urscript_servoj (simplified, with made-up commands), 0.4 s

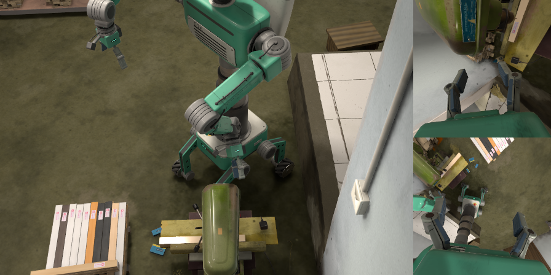R joints 152 -7 28 77 -7 -75 30, 507 -69 1137, 0 0 -100, 0 -100 0, 116. L joints 79 -1 14 119 54 84 -51, 263 346 599, 36 68 -64, -13 -64 -75, 62. Torso joints 255. Base. Camera 1058 1236 2330, -37 -51 -77, -77 63 -5
right: servoj([2.6597, -0.1197, 0.4870, 1.3501, -0.1295, -1.3112, 0.5192])
right: rq_move(0)
left: servoj([1.3821, -0.0223, 0.2489, 2.0723, 0.9417, 1.4657, -0.8945])
left: rq_move(119)
set_torso([0.255])
set_base([0.000, 0.000, 0.0000])

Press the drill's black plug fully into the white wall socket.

left: servoj([1.3905, 0.1655, 0.2515, 2.1193, 0.8186, 1.3259, -0.7159])
set_base([0.000, 0.000, -0.0001])
